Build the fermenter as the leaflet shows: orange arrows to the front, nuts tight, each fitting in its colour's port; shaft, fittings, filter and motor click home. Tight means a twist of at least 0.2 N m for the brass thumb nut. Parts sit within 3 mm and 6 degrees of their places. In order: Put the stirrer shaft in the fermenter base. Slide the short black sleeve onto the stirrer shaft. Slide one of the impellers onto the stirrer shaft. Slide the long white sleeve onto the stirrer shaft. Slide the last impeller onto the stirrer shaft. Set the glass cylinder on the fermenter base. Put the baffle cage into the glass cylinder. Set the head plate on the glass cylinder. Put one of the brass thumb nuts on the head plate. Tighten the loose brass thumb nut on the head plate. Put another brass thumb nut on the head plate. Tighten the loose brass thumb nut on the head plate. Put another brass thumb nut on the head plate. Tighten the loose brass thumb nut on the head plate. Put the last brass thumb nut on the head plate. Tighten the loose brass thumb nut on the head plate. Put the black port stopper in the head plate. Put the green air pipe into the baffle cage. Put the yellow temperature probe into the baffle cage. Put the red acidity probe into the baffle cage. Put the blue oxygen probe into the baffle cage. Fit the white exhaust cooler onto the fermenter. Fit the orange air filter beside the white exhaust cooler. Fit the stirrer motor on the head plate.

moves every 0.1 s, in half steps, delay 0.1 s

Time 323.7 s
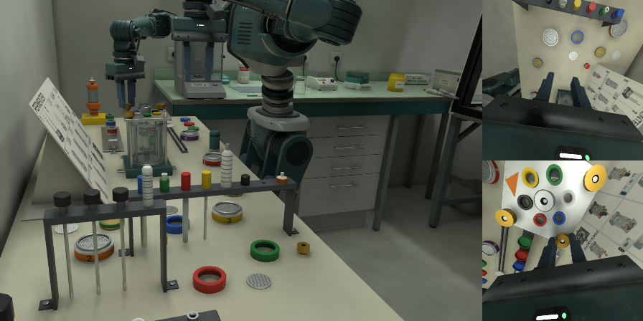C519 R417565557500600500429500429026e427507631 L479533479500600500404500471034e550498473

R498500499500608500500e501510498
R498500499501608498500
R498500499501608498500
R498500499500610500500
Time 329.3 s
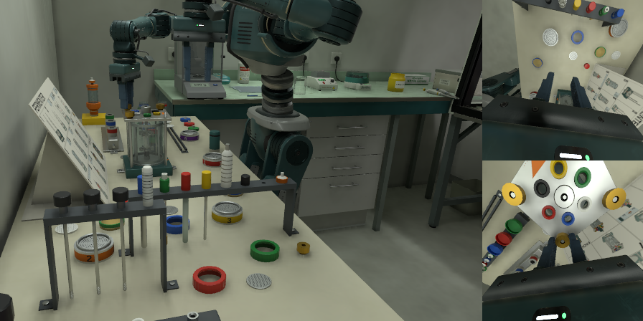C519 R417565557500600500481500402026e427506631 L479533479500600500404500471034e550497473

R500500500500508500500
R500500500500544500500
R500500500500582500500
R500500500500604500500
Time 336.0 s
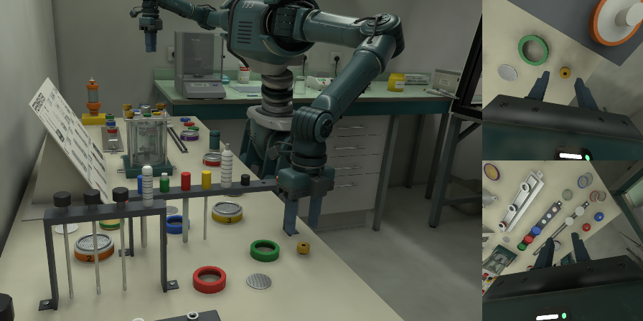C519 R411533678500600500524500597034e464499727 L538601436500600500583499556050e578505484

hold
hold
hold
L505524503499502502500
L511544504
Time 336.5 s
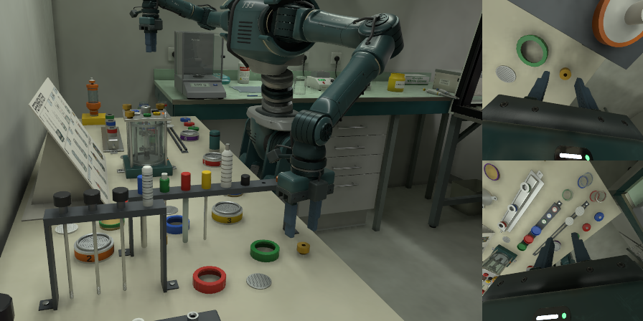C519 R411533678500600500524500597034e464499727 L538602436500600500583500556050e577505484

L511548504e472494481
L504538500e465490480
L500524500
hold
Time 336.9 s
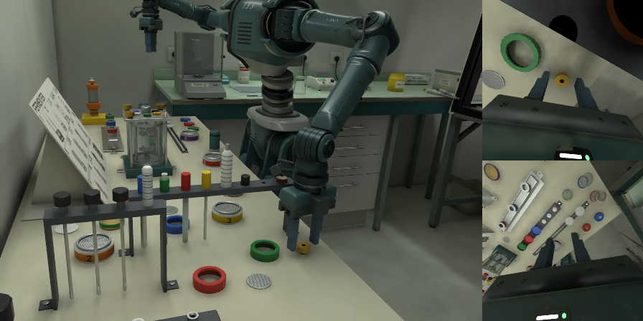C519 R411533678500600500524500597034e464499727 L540611437500600499583501556050e572504480

hold
hold
hold
hold
hold
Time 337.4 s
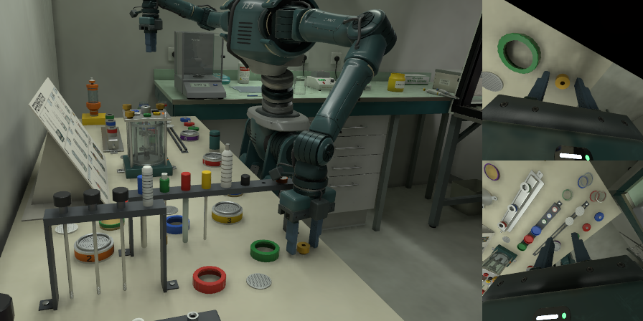C519 R411533678500600500524500597034e464499727 L540611437500600499583501556050e572504480

hold
L502500501
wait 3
L500500500500500500460
L500500500500500500460
L500500500500500500460
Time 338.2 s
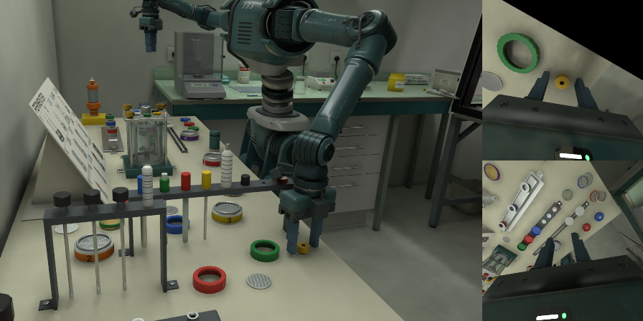C519 R411533678500600500524500597034e464499727 L540611437500600499583501556044e572504480

L500500500500500500460
hold
hold
hold
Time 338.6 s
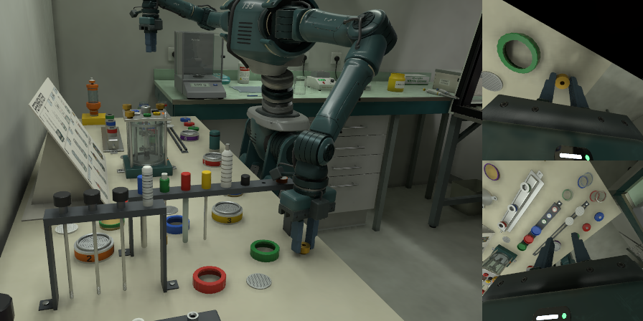C519 R411533678500600500524500597034e464499727 L540611437500600499583501556025e572504480

hold
Re500502500 L500470500e517490507
L500438500
L501412498
R500500500 L501398498
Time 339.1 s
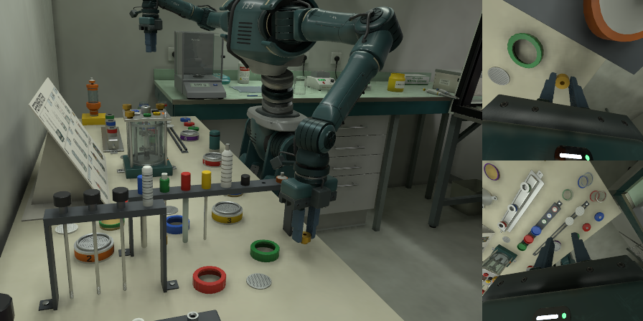C519 R411533678500600500524500597034e464499727 L540600437499600499583501556025e578501484

L497390501501502498500
L492392509501504498500
L479400525500512500500e530490524
L467410541500520500500e525494521
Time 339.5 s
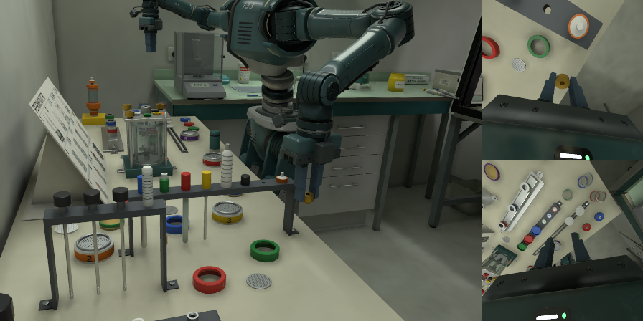C519 R411533678500600500524500597034e464499727 L538578439500600499585500552025e587497490

L451430557500528500500e514494513
L441450570500534500500e504492505
L433468579503540499500e494500494
L429478581503540499500
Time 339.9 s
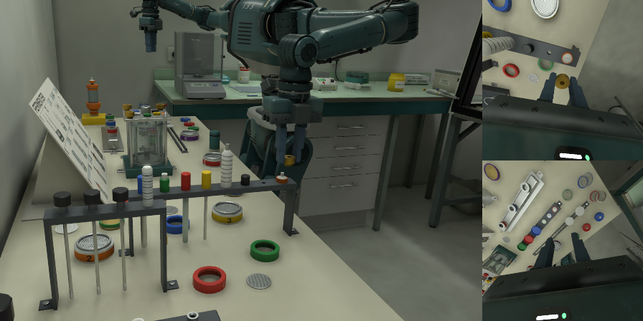C519 R411533678500600500524500597034e464499727 L526566453500600500595500530025e588496492

L427486580502540501500
L431488582500540500500
L429486581500542500500e467508474
L431486582502542501500e455512469
